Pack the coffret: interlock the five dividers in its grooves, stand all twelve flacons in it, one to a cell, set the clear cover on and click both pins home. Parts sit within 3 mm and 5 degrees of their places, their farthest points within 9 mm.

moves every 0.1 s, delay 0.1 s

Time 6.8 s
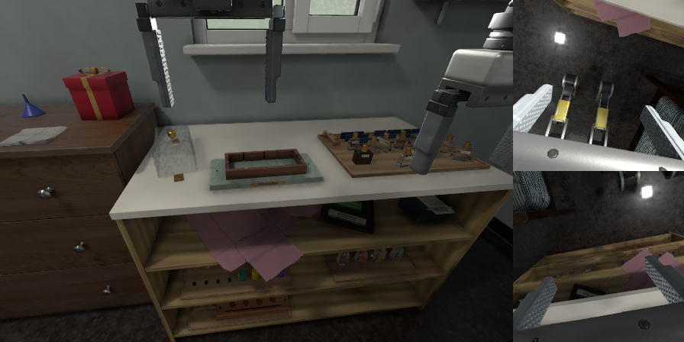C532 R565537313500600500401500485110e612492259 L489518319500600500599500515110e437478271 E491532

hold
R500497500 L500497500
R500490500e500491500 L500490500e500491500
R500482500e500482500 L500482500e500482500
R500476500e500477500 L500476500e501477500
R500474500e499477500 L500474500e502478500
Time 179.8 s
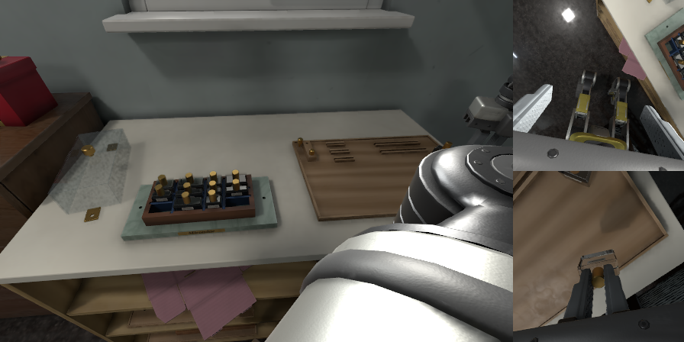C542 R614578349500600500593500463015e611525277 L425515269500600500570500572110e412474199 E454542

R473496503500497500500
R480497502
R481498501500498501500
R476497502500497501500
R463496503500495500500e499500509
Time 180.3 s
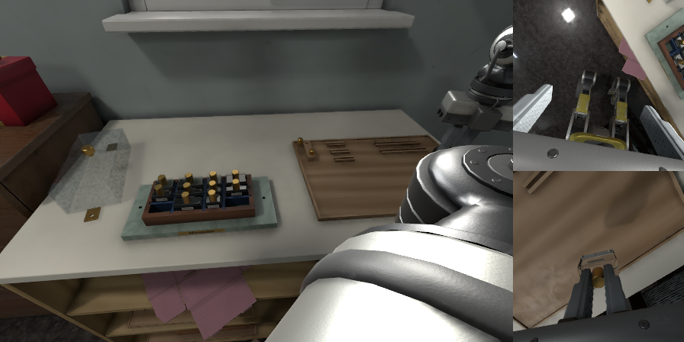C542 R601577351500600500595500468015e610524279 L425515269500600500570500572110e411474199 E454542

R450494502500494500500e499501511
R441493501500493500500e498500516
R436493500500493500500e496501524
R434493498500493500500
R434493495500493501500
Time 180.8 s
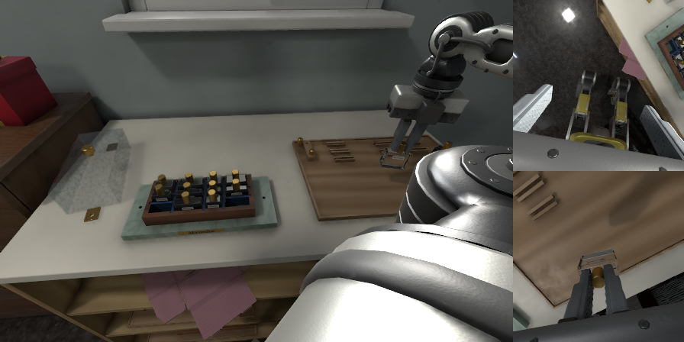C542 R569573351501600500598499480015e609524289 L425515269500600500570500572110e412474199 E454542

R434493493499492501500
R435493492499492501500
R435493489500493501500
R435492487500493501500e475510548
R436492485500492500500e467513552
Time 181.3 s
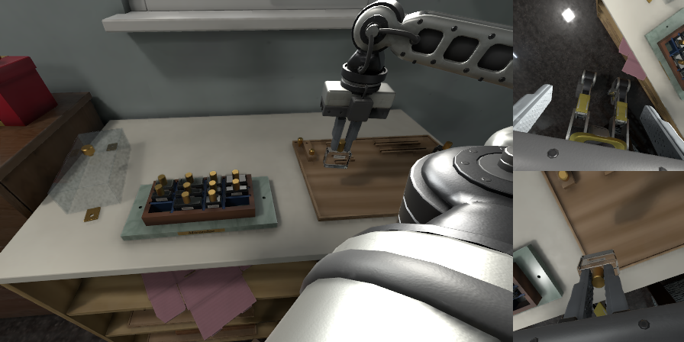C542 R534569345500600500600500494015e600526311 L425515269500600500570500572110e412474199 E454542

R436493483500492500500
R437494481500493501500
R438494480499493501500
R441497481500493500500
R447500483500494500500e444508531
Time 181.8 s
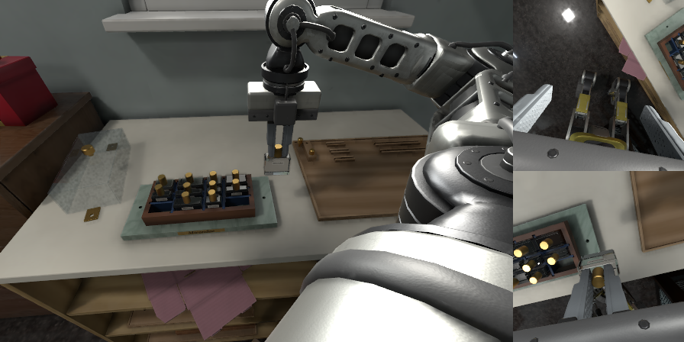C542 R504566336500600500600500506015e573533337 L425515269500600500570500572110e412474199 E454542

R458506486e456505520
R469510489
R481512494500499501500
R492510498
R498506499
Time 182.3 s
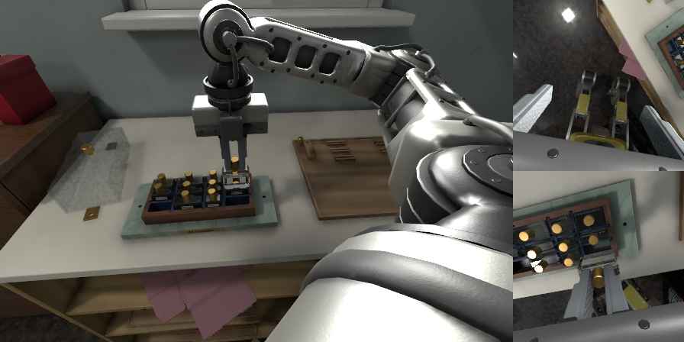C542 R490570331500600500599500510015e558535343 L425514269500600500570500572110e412474199 E454542

R500502500
hold
hold
R500504500
R500510500
R501517500
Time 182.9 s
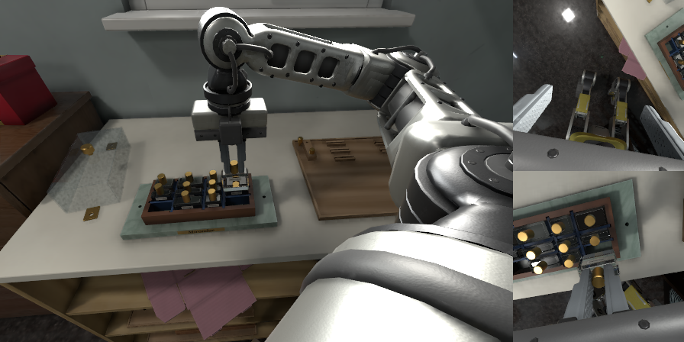C542 R489572331500600500600500510015e559536343 L425514269500600500570500572110e412474200 E454542

R501521500500501500500
R500520500
R500517500
R500515500
R500514500
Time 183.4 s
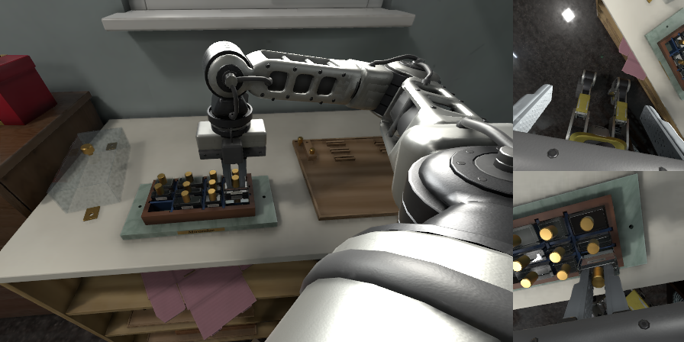C542 R490583331500600500600500509015e560539343 L425514269500600500570500572110e412474200 E454542

R500512500
R500512500
R500510500
R500508500
hold
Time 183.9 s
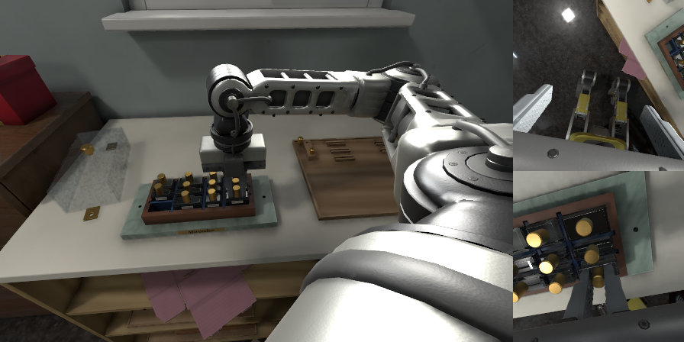C542 R490589331500600500600500509015e561540342 L425514269500600500570500572110e412474199 E454542

hold
hold
R500501500500500500513
hold
hold
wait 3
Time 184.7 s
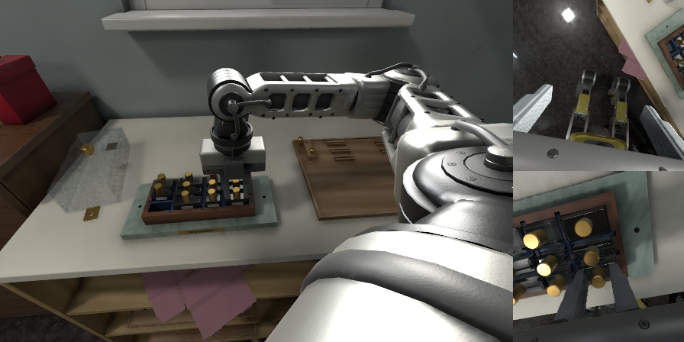C542 R489589331500600500600500509028e561541342 L425514269500600500570500572110e412474199 E454542

R500496500
R500490500
R503481501
R507473502
R520472507500501500506
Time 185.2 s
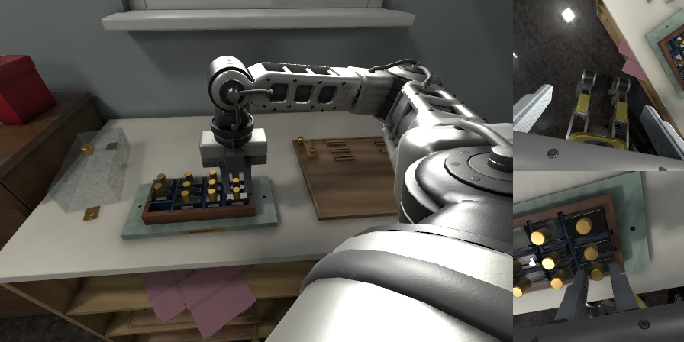C542 R492580332500600500600500509030e562538342 L425514269500600500570500572110e412474200 E454542

R537477512500505500500
R551484517500509500500
R559491520500513500500
R563497521500515499500
R565499521500516499500
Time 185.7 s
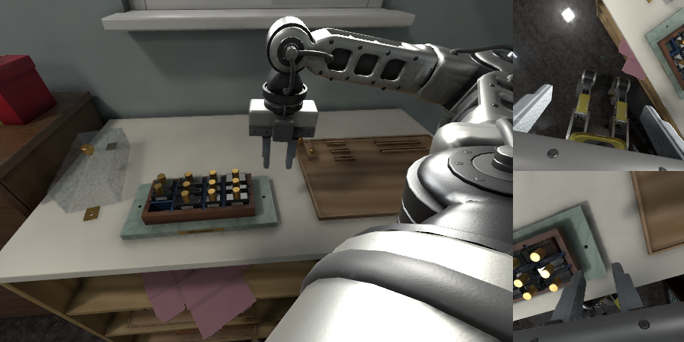C542 R517574341500600500600500491034e588530326 L425514269500600500570500572110e412474199 E454542

R565500521500516500500
R564501522500516500500
R564501522500516499500e524490459
R564501521500516499500
R565500521500516500500
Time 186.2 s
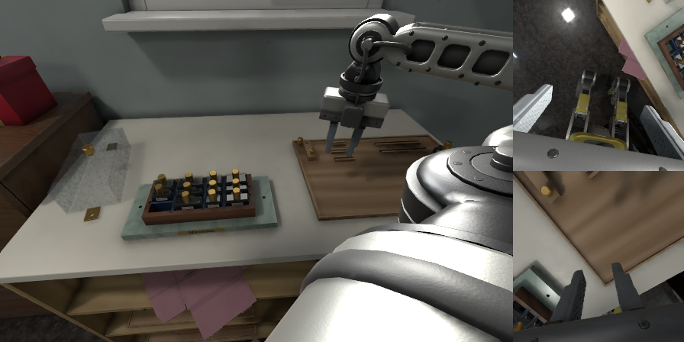C542 R552576352499600500593500462034e604523302 L425515269500600500570500572110e411474199 E454542

R565500521500516499500
R564500522500516499500e506499483
R564501522500516499500
R564501522501516500500
R564500521501516499500
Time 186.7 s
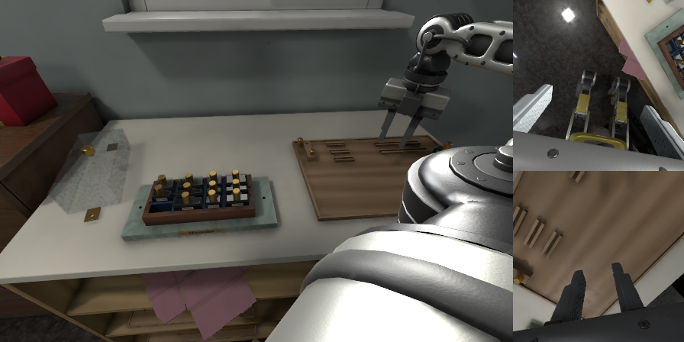C542 R590576364499600500575501434034e607521294 L425515269500600500570500572110e411474199 E454542

R564500521500516499500e497503510
R563501522500516499500e495507517
R561503522500515500500
R557504521500514499500
R548506518500511499500
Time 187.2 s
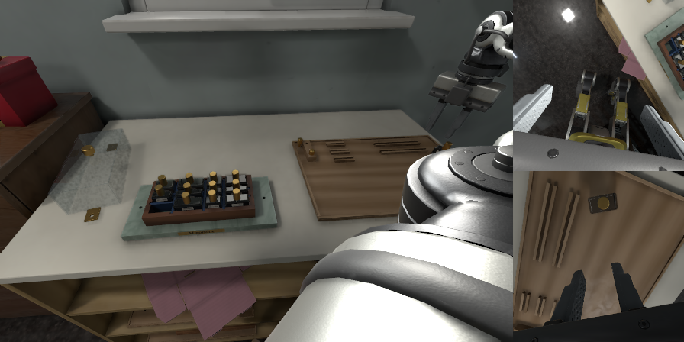C542 R620577374499600499556500417034e603523304 L425515269500600500570500572110e411474199 E454542

R538508515501506499500
R526509511
R514509507
R505507504500500499500
R501504502
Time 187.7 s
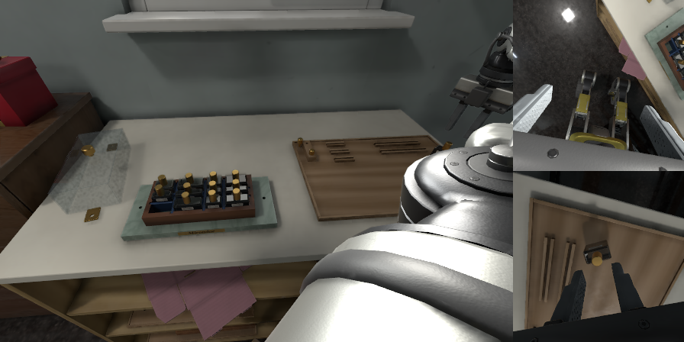C542 R633581378500600500552500414034e597526315 L425515269500600500570500572110e411474199 E454542

hold
hold
R499500501
R499504501500499500500
R499510501500496500500
R499517501500496500500
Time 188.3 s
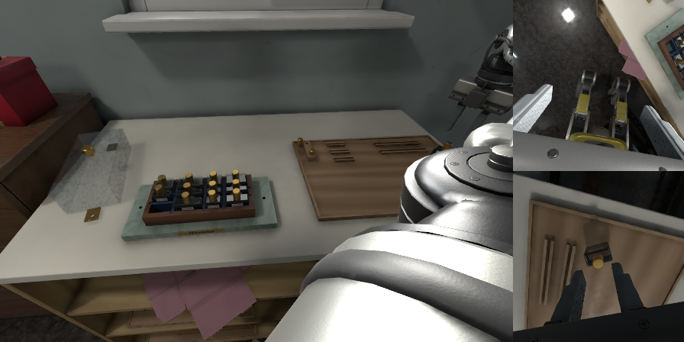C542 R633582378500600500553500415034e597527315 L425515269500600500570500572110e411474199 E454542

R499522501500497500500
R499521501
R500516500
R500510500
R500505500
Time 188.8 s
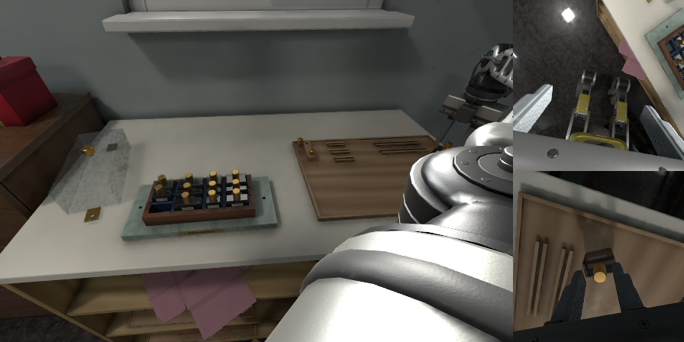C542 R632592378500600500556500417034e597530316 L425515269500600500570500572110e411474199 E454542

R500502500
hold
hold
R500500500500500500466
hold
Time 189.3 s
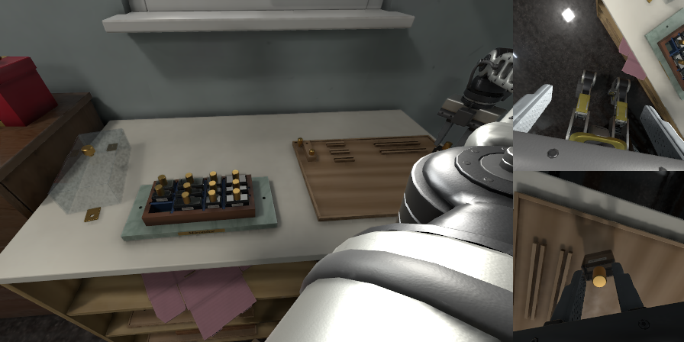C542 R632593379500600500556500417015e596530316 L425515269500600500570500572110e411474199 E454542

hold
hold
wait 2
R500494500
R498487499
R490478497
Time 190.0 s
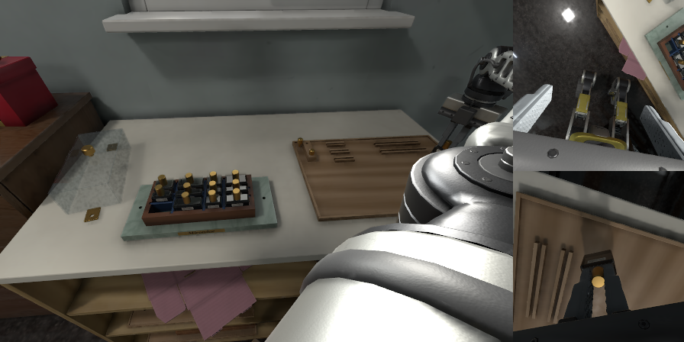C542 R632589378500600500556500417014e597529315 L425515269500600500570500572110e411474199 E454542

R481473494e514489479
R468475491500497500500e516490472
R457480488500494501500
R448486485500491501500
R441490483499489501500
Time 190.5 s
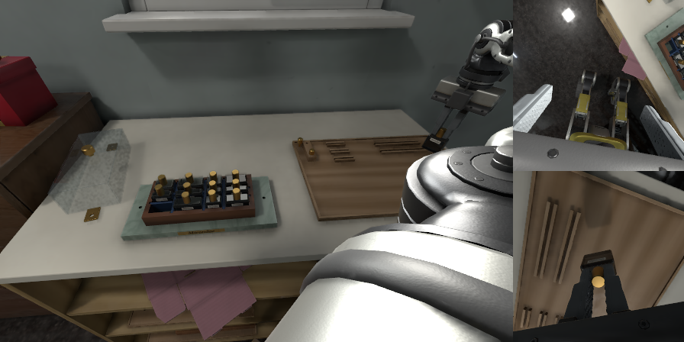C542 R611578372501600501564500423014e604523301 L425515269500600500570500572110e412474199 E454542

R437493482499488501500e506496483
R435495482499488501500e504500489
R435495482500489501500
R435495482500489501500
R436495482499488501500
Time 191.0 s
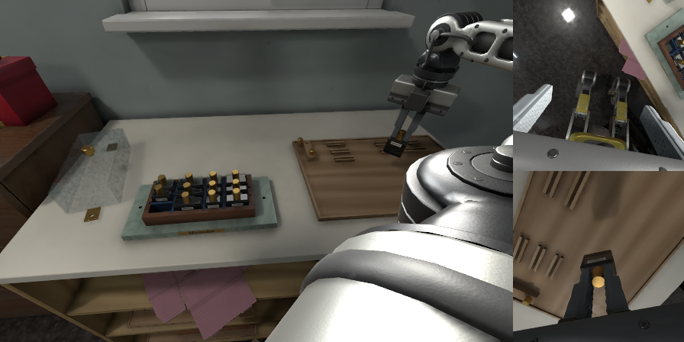C542 R577575363501600501578500438014e606521296 L425515269500600500570500572110e412474199 E454542

R435496482499488501500e495504515
R435496482499488501500e492508522
R435495483500488501500
R436494482499488501500
R436495482499488500500
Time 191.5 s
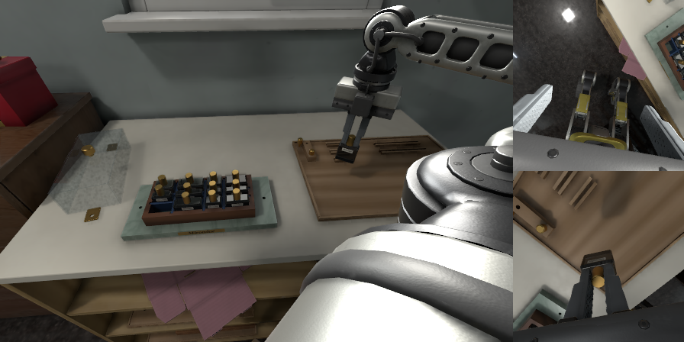C542 R543572354500600500590500456014e601523308 L425515269500600500570500572110e411474199 E454542

R436495482500488500500
R437495482500489501500
R437494482499489501500
R437494482499488500500
R437495482500488500500
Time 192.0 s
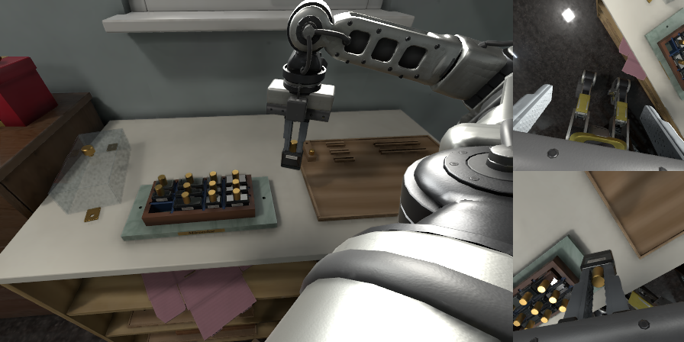C542 R513570345500600500597499475014e581532332 L425515269500600500570500572110e411474199 E454542

R437495482500489501500e439513535
R436494482500489501500e435506529
R436494482500488501500e435494522 Le500500500
R437494482500488500500e436486515
R437495482500488500500e438481508 Le500497500
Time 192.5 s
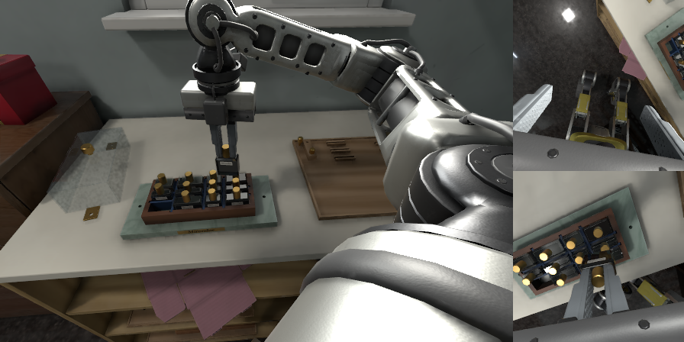C542 R475566335501600500600499498014e547533346 L425515269500600500570500572110e412474199 E454542

R440499482500489501500e443483502
R444501484500490501500e448484497
R454505487500493501500
R464510490
R477513494
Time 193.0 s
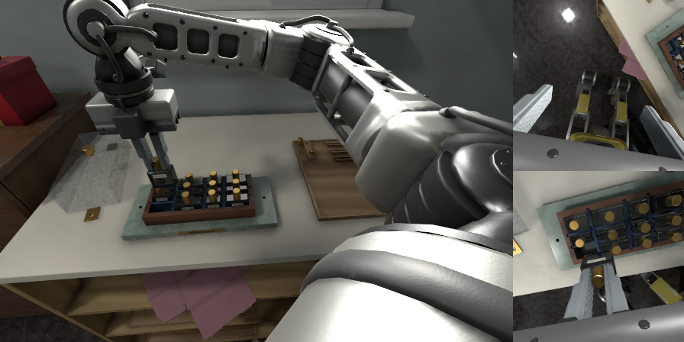C542 R452568328500600500599500510014e521527345 L425515269500600500570500572110e412474199 E454542

R489512497
R496508499
hold
hold
R501500500
R501504500
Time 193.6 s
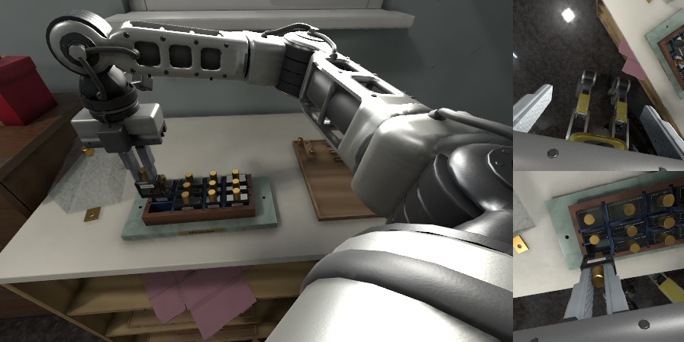C542 R449571327500600500599500510014e518528344 L425515269500600500570500572110e412474199 E454542

R500510500
R500517501
R499521501
R499521500
R500518500
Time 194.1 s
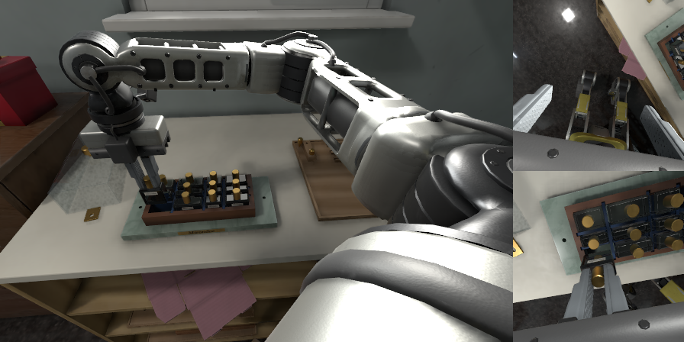C542 R449580327500600500600500510014e518532345 L425515269500600500570500572110e412474199 E454542

R500515500
R500513500
R500512500
R500512500
R500511500
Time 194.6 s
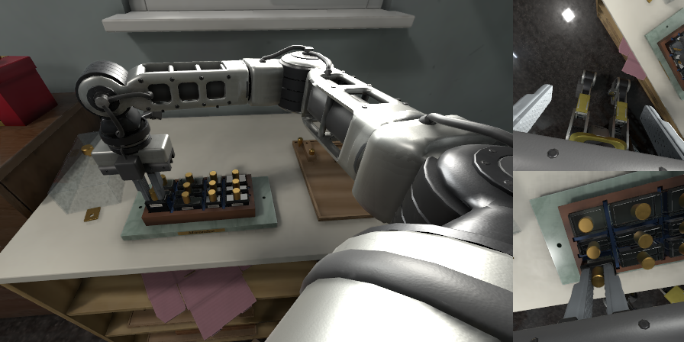C542 R449588327500600500599500510014e519536345 L425515269500600500570500572110e412474199 E454542

R500508500
hold
hold
R500500500
hold
R500500500500500500514
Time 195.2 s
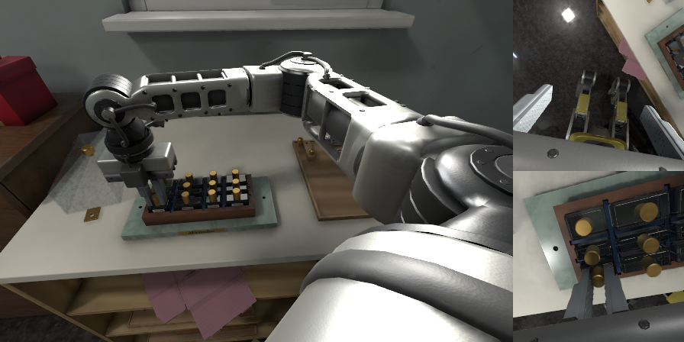C542 R449590327500600500599500510014e519537345 L425515269500600500570500572110e412474199 E454542

hold
hold
hold
R500499500
R500494500
R500487500
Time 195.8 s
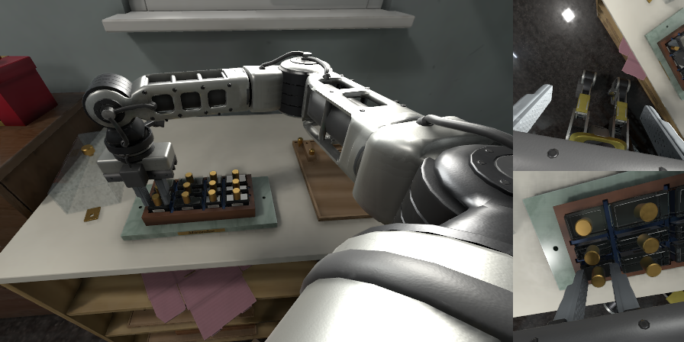C542 R449588327500600500599500510028e519536345 L425515269500600500570500572110e412474199 E454542

R497478502
R492472506500499500522
R482473513502495500500
R473478520505490501500
R467484525509483502500
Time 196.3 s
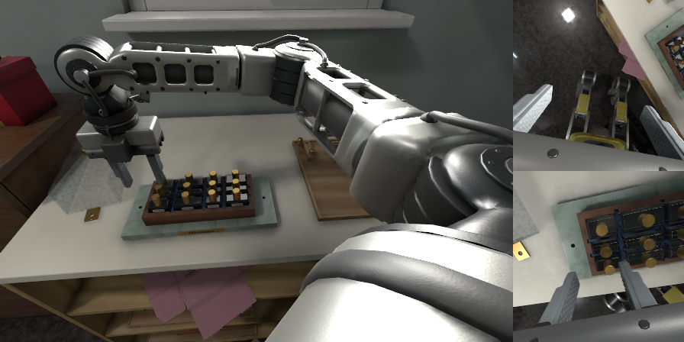C542 R442576333499600503598500517050e513530343 L425515269500600500570500572110e412474199 E454542

R465488527512477503500
R463492528513473505500
R462494528513472507500
R462495528513472508500
R461495527512472509500
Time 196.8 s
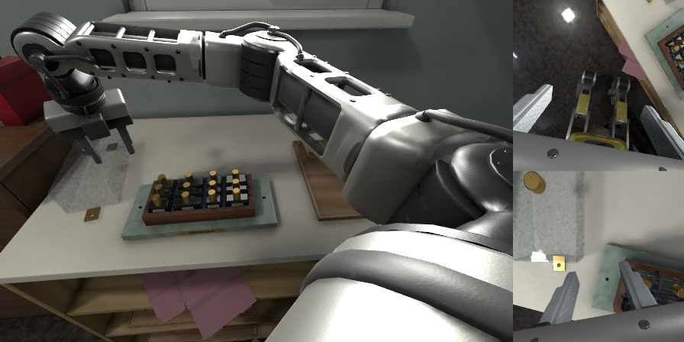C542 R422572347484596521580500560050e503527339 L425515269500600500570500572110e412474199 E454542

R460496526511472511500
R460497525509472512500
R460498525508473512500
R461500524507475512500
R466503521505483509500
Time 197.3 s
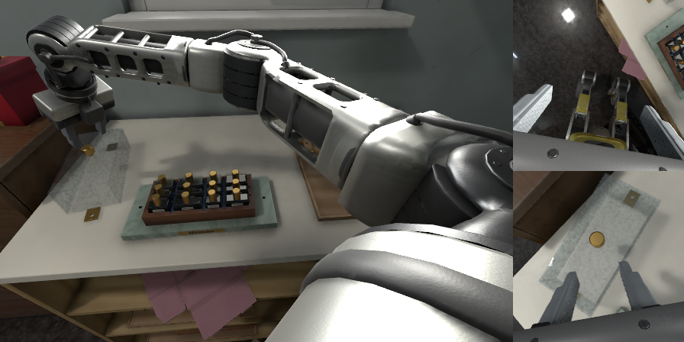C542 R400570362453586520539500592050e497530335 L425515269500600500570500572110e412474199 E454542

R474506517
R484508511501498501500
R492508506
R497505503500500501500
hold
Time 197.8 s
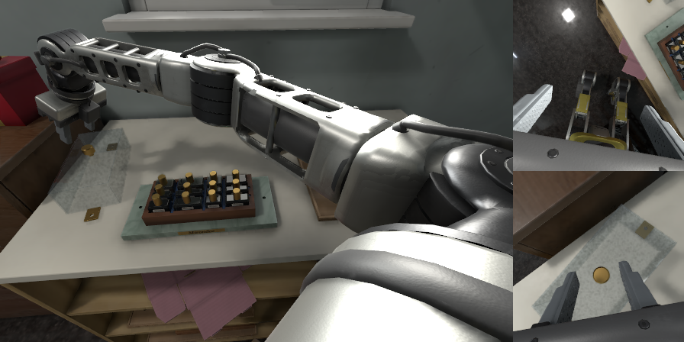C542 R394573366451585519535500594050e488532329 L425515269500600500570500572110e412474199 E454542

hold
hold
R500504500
R499509499
R499516499500501500500
R499520499
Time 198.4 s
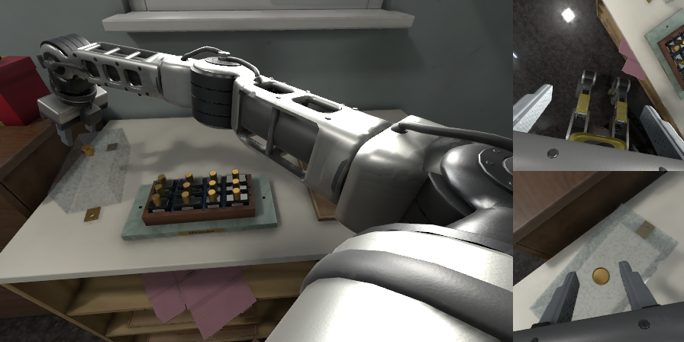C542 R393577366451585519536500593050e488534329 L425515269500600500570500572110e412474199 E454542

R499520500
R500517500
R500513500
R500508500
R500505500
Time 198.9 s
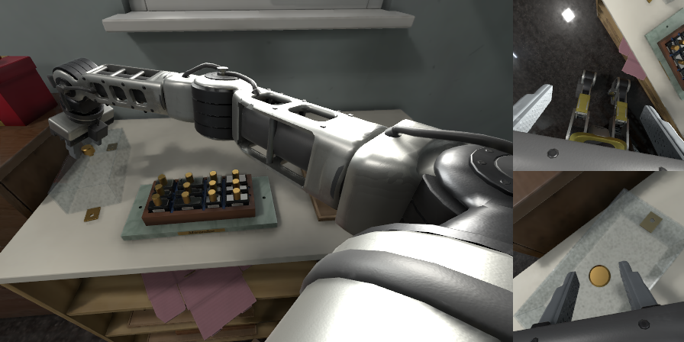C542 R393585365451585519536500593050e488538328 L425515269500600500570500572110e412474199 E454542

R500503500
hold
hold
R500500500500500500460
R500500500500500500460
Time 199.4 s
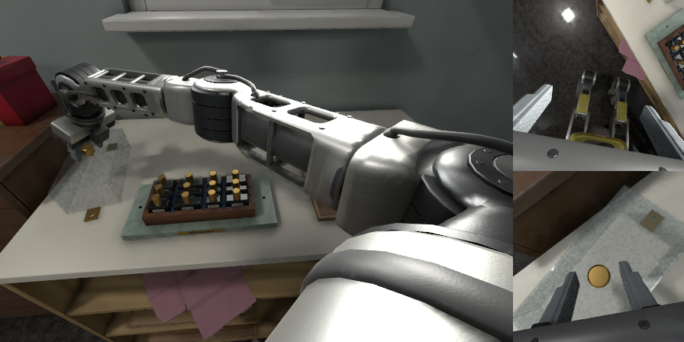C542 R393586365451585519536500593045e487538328 L425515269500600500570500572110e412474199 E454542

R500500500500500500460
R500500500500500500490
R500500500500500500490
R500500500500500500490
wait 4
R500494500
R500485500
R501469500
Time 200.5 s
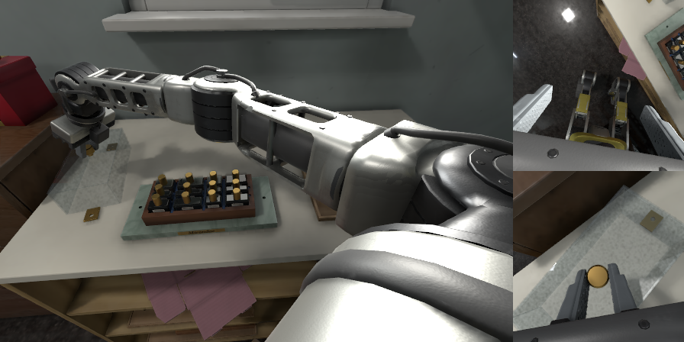C542 R393582365451585519536500593025e488537328 L425515269500600500570500572110e412474199 E454542

R505458498
R516454494500498501500
R527458490500495500500
R537468486500485500500
R543477482500474500500
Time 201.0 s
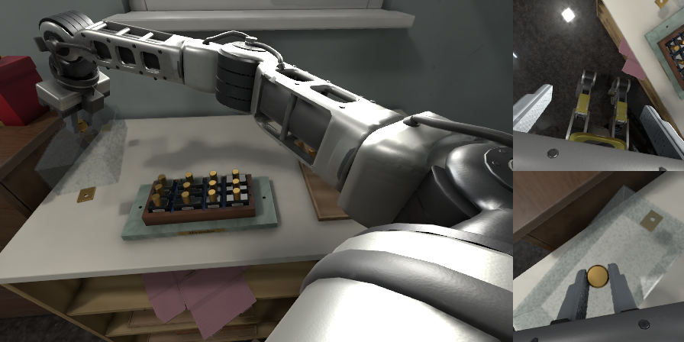C542 R406563360449585512522500598025e501529338 L425515269500600500570500572110e412474199 E454542

R548486481500469500500
R549490480500468501500
R549493479499468500500
R550494479499468500500
R550495479500468500500
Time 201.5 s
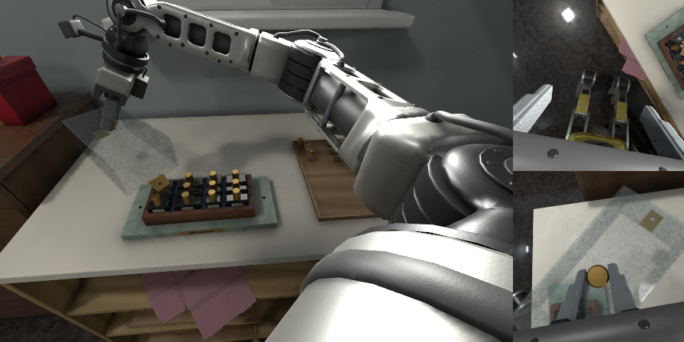C542 R432558350451585481464500593025e525532346 L425515269500600500570500572110e412474199 E454542

R552496480500468500500
R552496480500468500500
R552497480500469500500e531502500
R551500481499471500500e530501499
R548504483499475500500
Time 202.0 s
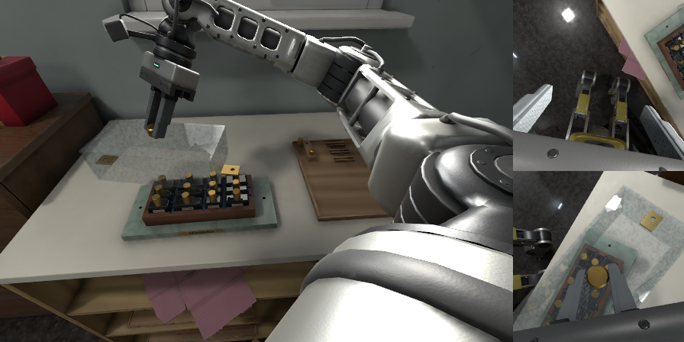C542 R459558340468585458420500560025e542534347 L425515269500600500570500572110e412474199 E454542

R538511487499485500500
R526516491
R513522495
R504525498500500500500
R501520500
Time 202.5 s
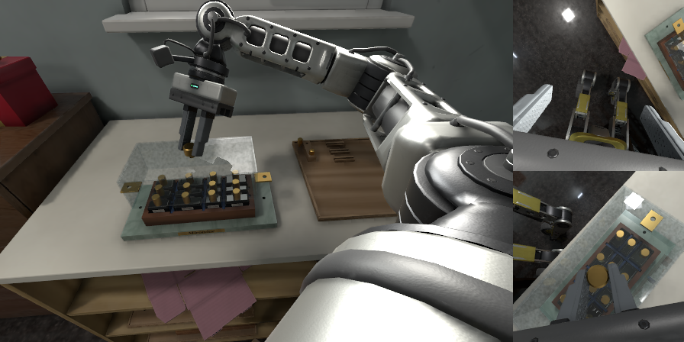C542 R468568336472585455415500553025e552538345 L425515269500600500570500572110e412474199 E454542

R500512500
R500505500
hold
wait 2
R500499500
R500501500500501500500
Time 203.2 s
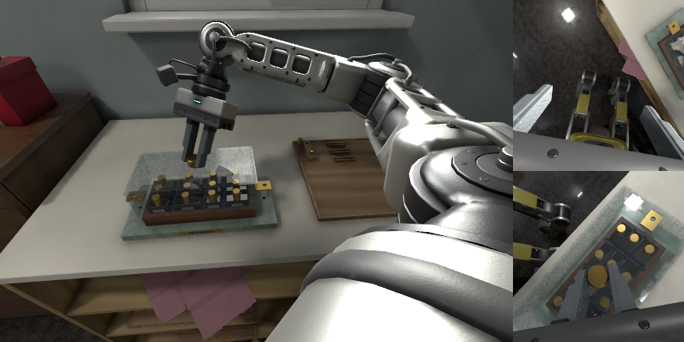C542 R468571336472585455415500553025e553539345 L425515269500600500570500572110e412474199 E454542

R500503500
R500504500
R500505500
R500505500
R501505500
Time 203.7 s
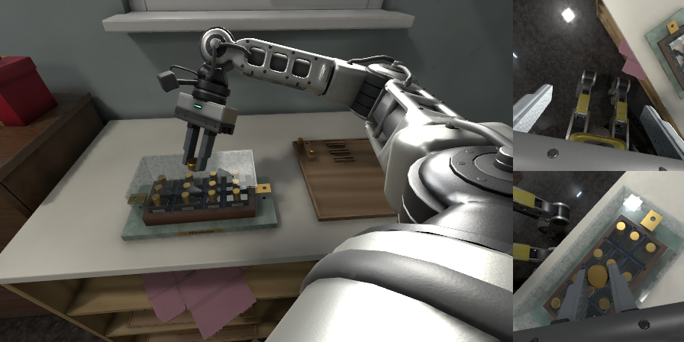C542 R468574336472585455416500554025e553540344 L425515269500600500570500572110e412474199 E454542

R501504500
R500504500
R500504500
R500504500
R500504500
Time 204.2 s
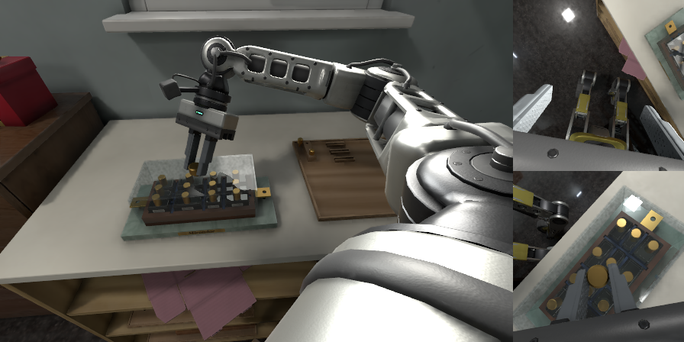C542 R468577336472585455416500554025e554541344 L425515269500600500570500572110e412474199 E454542

R500505500
R500505500
R500504500
R501504500
R501504500
